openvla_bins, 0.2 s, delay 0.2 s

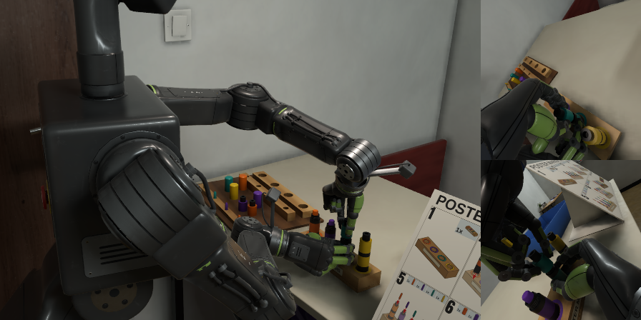R 229 194 1135, 79 8 61, 56 31 -77, 17, tips 15 30 124, 24 62 125, 5 62 126, -10 42 56, -22 41 51. L 235 146 1122, 0 94 35, 1 35 -94, 17, tips 15 -29 124, 24 -61 126, 6 -62 125, -11 -43 56, -22 -41 51. Base. Camera 1405, 2 -93 -36

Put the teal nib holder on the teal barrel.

128 128 128 128 128 128 6 128 128 128 128 128 128 128 128 128 128 128 128 128 128 128 128 128 128 127 183 149 7 128 128 128 128 128 128 128 128 128 128 128 128 128 128 128 128 128 128
